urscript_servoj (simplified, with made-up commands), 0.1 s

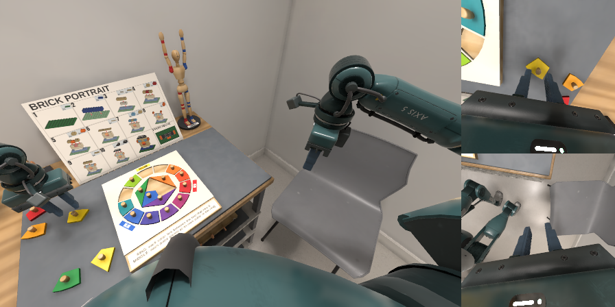R joints 62 69 -51 126 -90 106 9, 352 -291 205, 0 0 -100, 71 -70 -1, 28. L joints 94 64 -113 93 -89 70 -127, 457 381 69, -1 -1 -100, -42 91 0, 28. Torso joints 402. Base. Camera 108 -19 533, 69 -17 -71, -24 -97 0
right: servoj([1.0815, 1.2038, -0.8824, 2.2045, -1.5700, 1.8517, 0.1514])
right: rq_move(190)
left: servoj([1.6393, 1.1228, -1.9801, 1.6316, -1.5528, 1.2240, -2.2127])
left: rq_move(189)
set_torso([0.402])
set_base([0.000, 0.000, 0.0000])

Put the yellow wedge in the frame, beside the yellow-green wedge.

left: servoj([1.6363, 1.1174, -1.9829, 1.6233, -1.5586, 1.2281, -2.2083])
